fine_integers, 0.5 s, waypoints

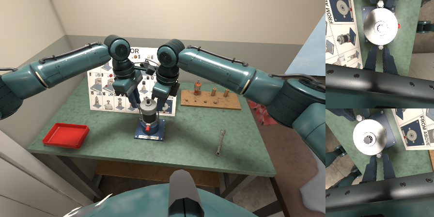R 505 57 1005, 3 15 -99, 97 -24 -1, 15. L 511 152 1004, -4 -15 -99, -97 24 0, 15. Base. Head 6 46. Camera 109 9 1399, 69 7 -72, 11 -99 0
50481,5735,100498,-23915,-18726,-1759,1477,51095,15246,100425,18558,-23775,1405,1473,0,0,0,1058,7989

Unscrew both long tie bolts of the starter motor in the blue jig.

50826,5659,100463,-20438,-22270,-1504,520,50733,15272,100429,22328,-20500,1665,511,-31,-13,0,1050,7961
